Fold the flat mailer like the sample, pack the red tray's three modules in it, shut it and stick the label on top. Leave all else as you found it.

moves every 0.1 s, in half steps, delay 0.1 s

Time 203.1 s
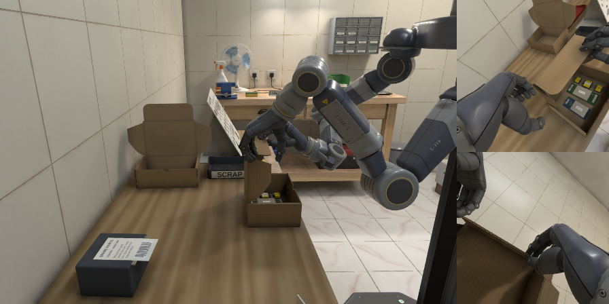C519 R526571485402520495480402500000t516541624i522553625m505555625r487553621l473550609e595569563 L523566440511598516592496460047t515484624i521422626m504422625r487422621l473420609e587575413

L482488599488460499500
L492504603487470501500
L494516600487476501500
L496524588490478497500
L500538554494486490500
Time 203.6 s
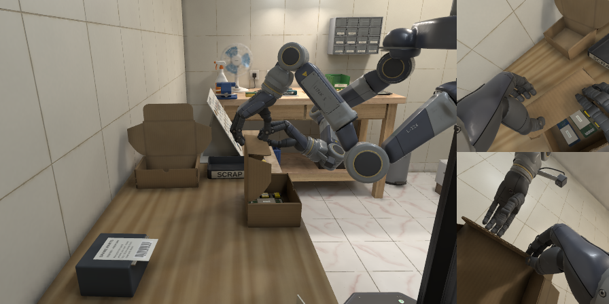C519 R526571485402520495480402500000t516541624i522553625m505555625r487553621l473550609e595569563 L517564465510599507599491494047t515484624i521422626m504422625r487422621l473420609e581568428

Rt502530485i498485493m500488494r501495498 L503544521498494485500
Rt500511496i499495498m500496498r500498499 L501530502
Rt500500499i500501500m500501500r500501500l500501500
Rt500499499i500503500m500503500r500503500l500503500 L504510499501502498500
Rt500499499i500504500m500504500r500504500l500504500
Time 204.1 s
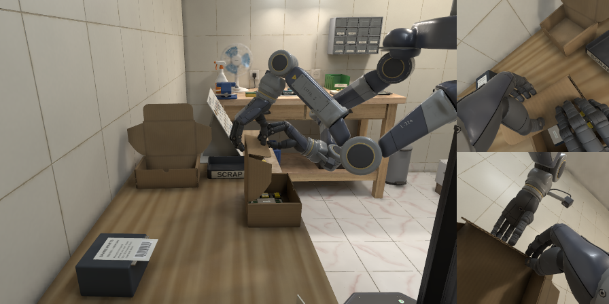C519 R526572485402521495479402500001t516538625i522553624m505555625r487553621l473550609e595569563 L517571472517598505599483502048t514485624i521422626m504422625r487422621l473420609e580566433

Rt500498499i500504500m500504500r500505500l500505500 Lt501499500
Rt500490500i500511501m500510501r500510501l500514500
Ri499511501m500507500r500508501l500512500 Lt502498500
Rt500494500i499505500m499504500l500510500
Ri499500500
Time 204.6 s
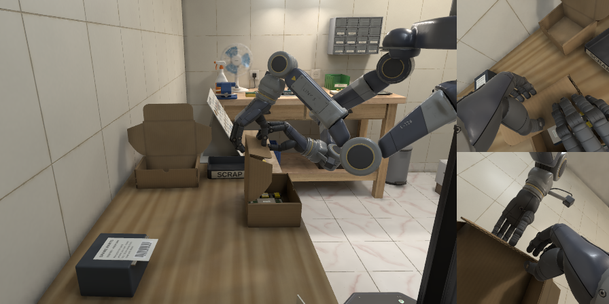C519 R526573485403522494478403500020t515530624i522565625m505565626r487564622l473563609e595569563 L517571473518598505598482501048t514485624i521422626m504422625r487422621l473420609e581567433

Lt502497500
hold
R506502502499500496500
R526506513500506475500
R544510528500512452500 L501502498t502496500
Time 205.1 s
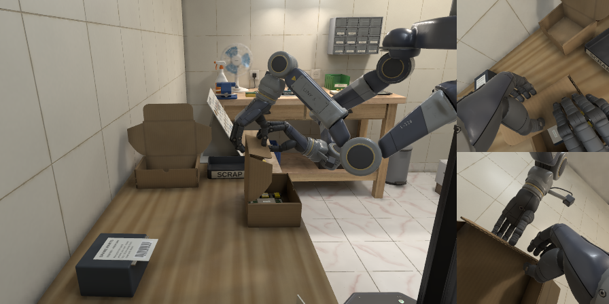C519 R527573485404526495474403500021t515528624i521565625m504565625r487565622l473567609e595569563 L517571472518598505598482501048t515485624i521422626m504422625r487422621l473420609e581567433

R531508547500520444500e534510521 L501504498501500498500
R502508565502528447500e522508512 L501508498500500494500t502496500
R477510571500526444500e514504510 L499510498501500490500
R467514570495520441500i499499500e509496513 L499510498500500492500
R463514563487508441500e503484519 L501506498501500496500
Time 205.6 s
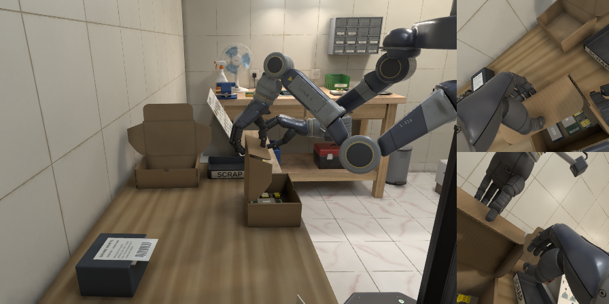C519 R530577500426566511435425510022t515528624i521565625m504565625r487565622l473567609e603572568 L517573472522597505597478501046t516484624i521422626m504422625r487422621l473420609e580566433

R459516553478500443500e497476526
R457518547473494443500e493468527 L502502499
R454520540471490445500
R453526523467480454500
R454534500460472465500
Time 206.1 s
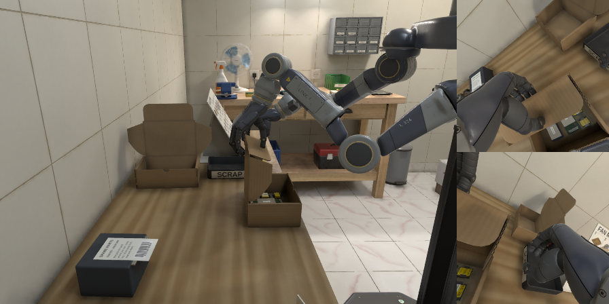C519 R519584514475596491404477518021t515528624i521565625m504565625r487565622l473567609e602565574 L517573472524597506597476501047t516484624i521422626m504422625r487422621l473420609e580565433

R455540482455466474500 Lt500498500
R456544472453462482500
R457546466450462487500
R458548464452462487500
R460546465457466489500
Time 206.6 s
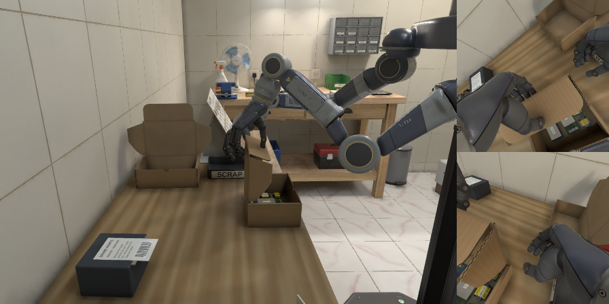C519 R507594508505585448401499489021t515528624i521565625m504565625r487565622l473567609e600564573 L517573473524597506597476501047t515484624i521422626m504422625r487422621l473420609e580565433

R466544462463470490500
R475546454467476491500
R485550432476482496500
R496554414488490499500
R509548403496496499500 Lt501498500
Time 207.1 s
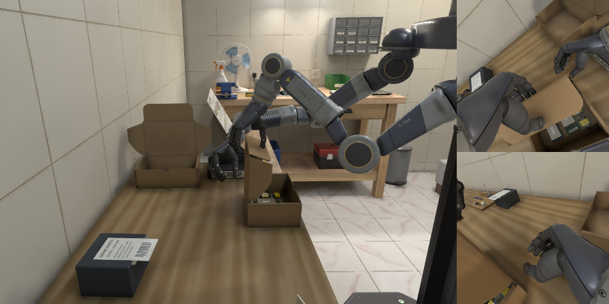C519 R499606493526566429406500466021t515528624i521565625m504565625r487565622l473567609e587566556 L517573473524597506597476501047t515484624i521422626m504422625r487422621l473420609e580565433

R515534411e494512461
R511516449
hold
R502498501 Lt500499500
hold
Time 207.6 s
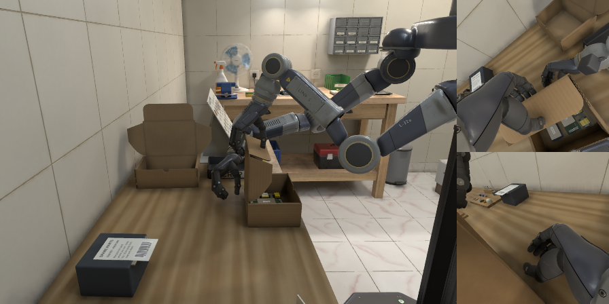C519 R501612479526565429406500465021t515528624i521565625m504565625r487565622l473567609e585569547 L517573472524597506597476501047t516484624i521422626m504422625r487422621l473420609e580565433

R504498499 Lt500499500
R511498499
R516498500 L507504498501502498500
R518498501 L521514499500502494500
R517500498 L533522498
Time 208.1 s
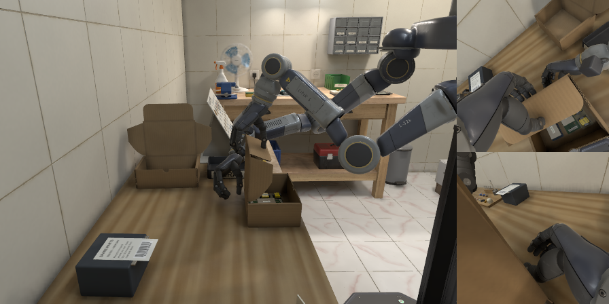C519 R503612479526565429406500465021t515528624i521565625m504565625r487565622l473567609e587570549 L518574472525597505597474501047t515484624i521422626m504422625r487422621l473420609e580565433

L540522498499500510500t499498500
R504498499 L540520498499500527500
L540522498500500533500
L540524498500500533500
L538526498500500533500
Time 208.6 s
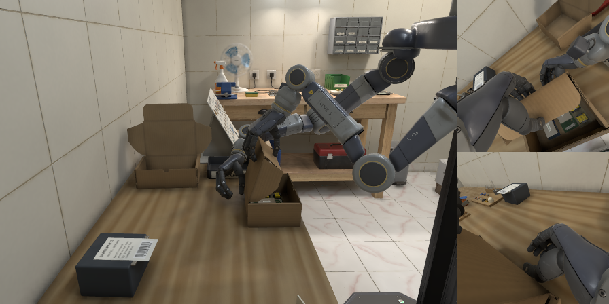C519 R505612479526565429406500465021t515528624i521565625m504565625r487565622l473567609e589571550 L527579473509600505600491501048t515484624i521422625m504422625r487422621l473420609e589577430

L536528497502500533500t500498500m500501500
L534530497502500533500
L532530498499500535500
L532532498499500537500
L530534497501500537500m500501500
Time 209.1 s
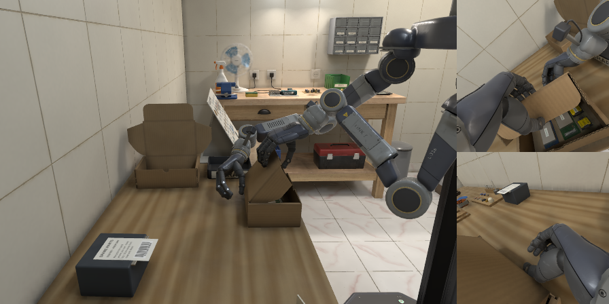C519 R505612479526565429406500465021t515528624i521565625m504565625r487565622l473567609e589571550 L534586473477597505597523501048t515484624i521422625m504422625r487422621l473420609e609590424

L530534497501500537500
L525530498499500535500
L515518500499502520500t500497500m500502500
L506506500
hold
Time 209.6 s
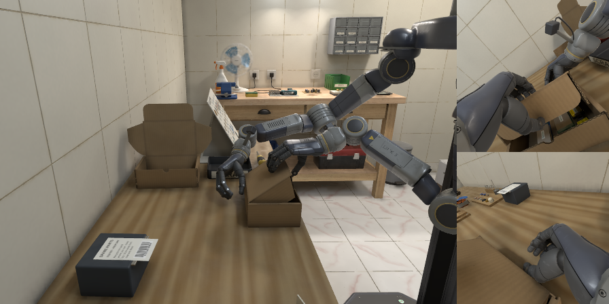C519 R505612479526565429406500465021t515528624i521565625m504565625r487565622l473567609e588571550 L539592473453588505588547500048t515485624i521421626m504421626r487422621l473420609e634597419

hold
L505512497501500504500t501498500r500499500
L509522498i500501499
L511528497
L511528499499500496500
